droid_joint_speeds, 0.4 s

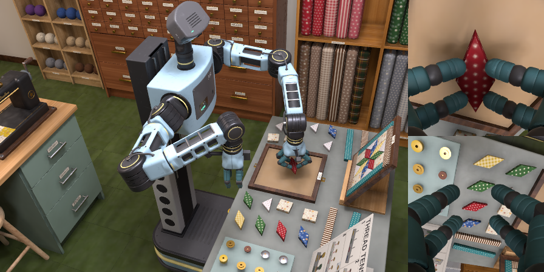R joints 126 86 -105 126 -75 106 116, 350 -337 262, 0 0 -100, -27 96 0, 30, tips 19 -23 131, 19 23 131, -19 23 131, -19 -23 131. L joints 87 7 -103 76 -89 77 -88, 475 -26 61, -1 1 -100, -92 -39 0, 15, tips 19 15 109, 19 -16 110, -19 -16 110, -19 15 110. Torso joints 645. Base. Camera 704 -1212 1250, -35 68 -64, 92 38 -10

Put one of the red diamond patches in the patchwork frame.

[0.00, 0.00, 0.00, 0.00, 0.00, 0.00, 0.00, 0.73, 0.000, 0.000, 0.000, 0.000, 0.000, 0.000, 0.000, 0.000, 0.000, 0.000, 0.000, 0.000, -0.01, -0.06, 0.01, -0.05, 0.00, 0.00, 0.00, 1.00, 0.000, 0.000, 0.000, 0.000, 0.000, 0.000, 0.000, 0.000, 0.000, 0.000, 0.000, 0.000, 0.000, 0.000, 0.000, 0.000]
